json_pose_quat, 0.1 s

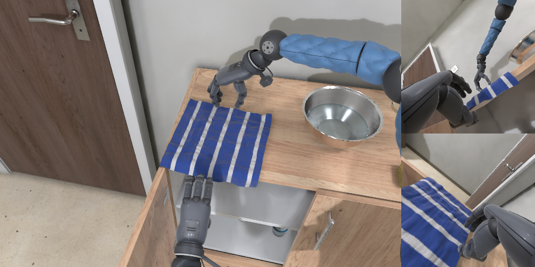R 650 -533 846, -1 0 -100, 95 30 -1, 40, tips 17 19 123, 26 75 125, 6 75 124, -15 75 121. L 571 -275 793, 38 -85 -38, -16 34 -93, 44, tips 17 -17 124, 26 -77 125, 6 -77 124, -15 -77 121. Camera 339 95 1513, 36 -55 -75, -85 -52 -2
{"right": {"position": [0.650, -0.533, 0.846], "rotation": [0.004, -0.592, -0.806, 0.002], "gripper": 0.040, "thumb": [0.017, 0.019, 0.123], "index": [0.026, 0.075, 0.125], "middle": [0.006, 0.075, 0.124], "ring": [-0.015, 0.075, 0.121]}, "left": {"position": [0.571, -0.275, 0.793], "rotation": [0.114, -0.175, 0.811, -0.546], "gripper": 0.044, "thumb": [0.017, -0.017, 0.124], "index": [0.026, -0.077, 0.125], "middle": [0.006, -0.077, 0.124], "ring": [-0.015, -0.077, 0.121]}}

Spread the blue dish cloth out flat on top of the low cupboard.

{"right": {"rotation": [0.003, -0.592, -0.806, 0.002], "thumb": [0.017, 0.018, 0.124], "index": [0.026, 0.076, 0.124], "middle": [0.006, 0.074, 0.124], "ring": [-0.016, 0.075, 0.121]}, "left": {"rotation": [0.114, -0.176, 0.811, -0.546], "thumb": [0.017, -0.016, 0.124], "index": [0.026, -0.076, 0.125], "ring": [-0.015, -0.076, 0.121]}}
